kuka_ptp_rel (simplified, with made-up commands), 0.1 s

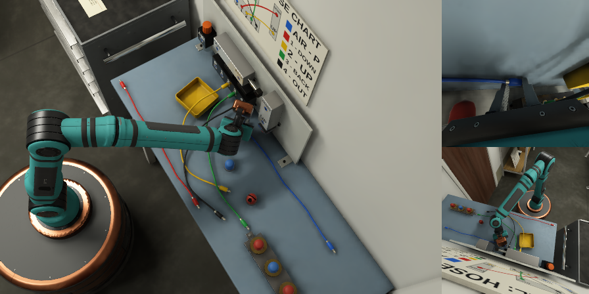R joints 37 13 100 51 54 -89, 766 -361 17, 65 30 -70, -41 91 0, 29. Camera 160 -844 1600, 28 27 -92, 72 -69 2

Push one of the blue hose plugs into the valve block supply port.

PTP_REL {A1 0.52, A2 -0.81, A3 0.95, A4 0.07, A5 0.68, A6 -0.86}
GRIP(0.0)
